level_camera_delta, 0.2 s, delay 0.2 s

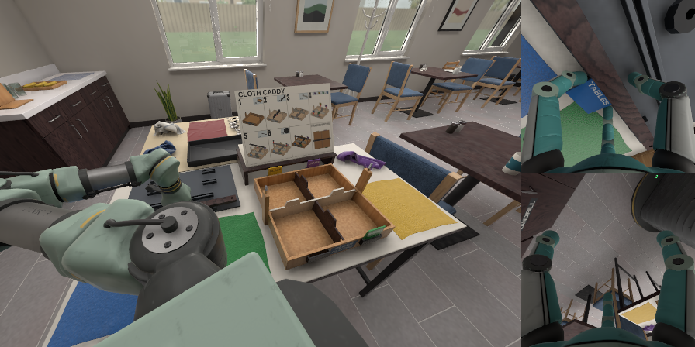R 481 301 -264, 0 100 0, -53 0 85, 142, tips 0 -82 147, 71 41 147, -71 41 147. L -274 522 398, -3 99 11, -28 -11 95, 68, tips 0 41 146, 37 -22 147, -37 -22 147. Base. Head 58 40. Camera 542, 0 64 77, 100 0 0

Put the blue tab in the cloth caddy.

R500500500 L502498493500500500484t500500500i497501499m503501499 B500500500
